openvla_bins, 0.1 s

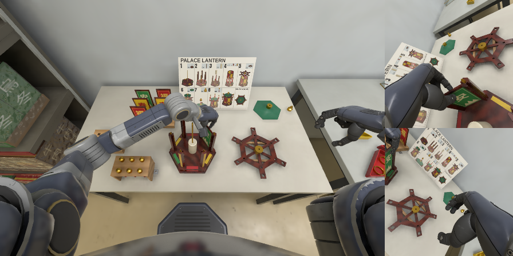R 430 17 482, -1 54 84, -26 -82 52, 52, tips 15 13 124, 24 80 125, 7 80 125, -10 41 66, -21 39 59. L 68 -3 662, 4 51 86, -85 48 -24, 2, tips 15 -36 125, 16 -60 126, 7 -45 65, -10 -42 58, -22 -41 53. Base. Head 0 57. Camera 748, 0 -54 -84

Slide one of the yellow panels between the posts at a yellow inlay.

128 128 128 128 128 128 139 128 128 128 128 128 128 128 128 128 128 128 128 128 128 128 128 128 128 128 128 128 31 128 128 128 128 128 128 128 128 129 128 129 129 128 128 128 128 128 128 128 128
